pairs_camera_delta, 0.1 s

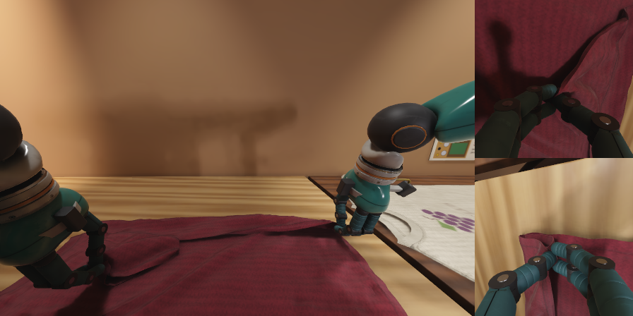R 241 153 362, 1 84 54, -1 54 -84, 0, tips 0 -6 146, 12 5 148, -12 5 147. L -238 174 258, 1 84 54, 0 -54 84, 0, tips 0 7 146, 12 -5 148, -12 -4 147. Base. Head 0 14. Camera 287, 0 -97 -24

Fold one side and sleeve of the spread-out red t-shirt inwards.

R: position x=-1 y=+11 z=-8 rotation rx=+2.0 ry=+0.0 rz=+0.0 thumb thumb_x=+0 thumb_y=+28 thumb_z=-18 index index_x=+0 index_y=-24 index_z=-13 middle middle_x=+0 middle_y=-23 middle_z=-13 | L: position x=+1 y=+14 z=-12 rotation rx=+2.3 ry=+0.0 rz=+0.0 thumb thumb_x=+0 thumb_y=-29 thumb_z=-18 index index_x=+0 index_y=+25 index_z=-14 middle middle_x=+0 middle_y=+21 middle_z=-11 | head pan=+0.0 tilt=-0.2
